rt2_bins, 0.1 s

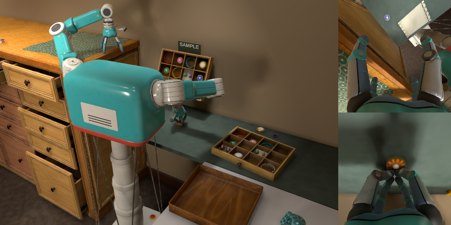R 468 -122 26, 37 -1 -93, 69 67 27, 6, tips 0 -10 123, 10 0 123, 0 10 123, -10 0 123. L 385 289 461, 0 0 -100, 0 -100 0, 126, tips 0 73 123, 73 0 123, 0 -73 123, -73 0 123. Base. Camera -1008 -799 1021, 77 40 -50, 45 -89 -2

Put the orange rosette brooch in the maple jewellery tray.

0 128 128 133 128 128 128 196 128 120 127 136 128 127 128 134 127 122 128 128 128 128 128 128 128 128 0 128 128 128 128 128 128 128 128 128 128 128 128 128 128 128
